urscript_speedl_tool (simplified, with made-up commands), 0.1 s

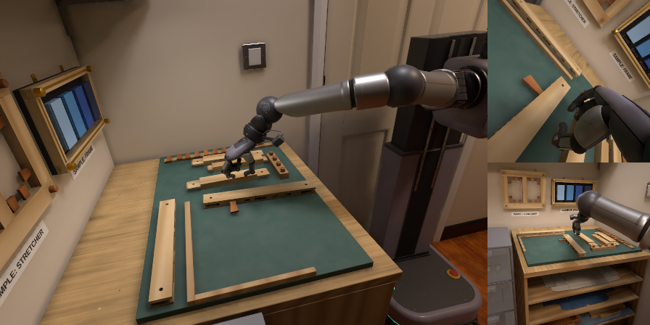R -41 382 640, 1 100 -2, -99 0 -17, 13, tips 14 22 90, 14 57 91, 5 36 62, -8 34 55. Base. Camera 449, -4 46 88, 100 8 0

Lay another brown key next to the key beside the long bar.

speedl(in_tool([-0.220, -0.097, -0.005, 0.00, 0.00, -0.02]), a=5)
rq_move(220)
set_thumb([0.000, 0.000, 0.000])
set_index([0.003, 0.002, 0.013])
set_middle([0.000, 0.000, 0.000])
set_ring([0.000, 0.000, 0.000])
set_base([0.000, 0.000, 0.00])
